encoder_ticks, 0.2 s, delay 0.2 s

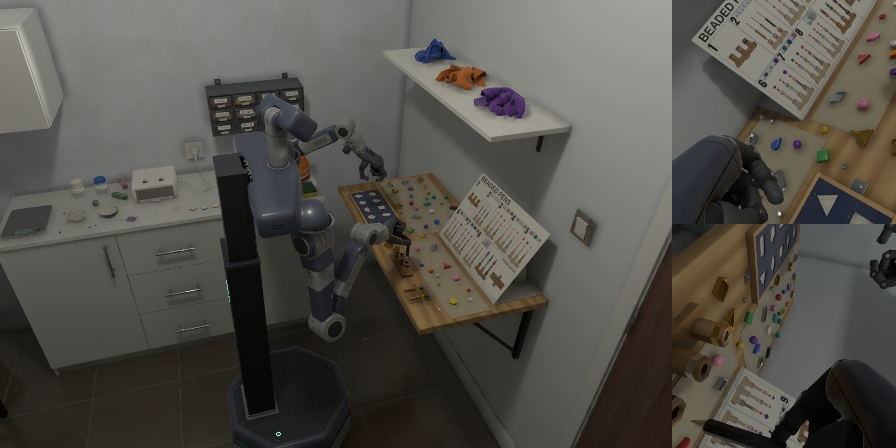R joints 56 14 -76 134 15 -70 -68, 449 -79 1012, 85 -16 -50, 19 98 0, 0, tips 15 36 124, 16 57 126, 6 45 63, -10 42 56, -22 42 51. L joints 73 77 -61 112 84 -84 4, 442 260 1064, 0 0 -100, -87 50 0, 13, tips 17 -27 107, 17 -67 108, 6 -43 74, -10 -40 66, -21 -39 59. Torso joints 573. Base. Camera -193 -1367 2062, 24 79 -57, 96 -29 0
2681,2203,1178,3578,2220,1256,1279,0,15,36,124,16,57,126,6,45,63,-10,42,56,-22,42,51,2877,2921,1349,3320,3008,1093,2097,13,17,-27,107,17,-67,108,6,-43,74,-10,-40,66,-21,-39,59,573,0,0,2048

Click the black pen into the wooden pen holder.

2696,2185,1165,3575,2217,1263,1262,0,17,49,119,18,42,120,6,45,63,-11,42,56,-21,41,52,2877,2921,1349,3320,3008,1093,2097,13,17,-27,107,17,-67,108,6,-43,75,-10,-40,66,-21,-39,60,573,0,0,2048
